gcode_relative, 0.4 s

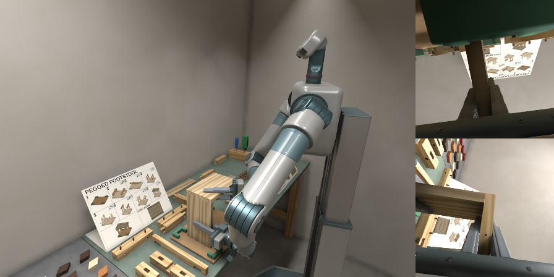R 460 241 260, 97 24 -1, 1 1 100, 18. L 496 261 115, 94 -35 1, 35 94 0, 18. Base. Camera 192 1148 823, 27 -91 -31, -96 -28 1

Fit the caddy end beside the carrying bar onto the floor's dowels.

T1 G91 G1 X0.4 Y0.3 Z16.8 A2.7 B-4.5 C-0.1 S0.2
T2 G91 G1 X0.0 Y0.0 Z0.0 A0.0 B0.0 C0.0 S0.2
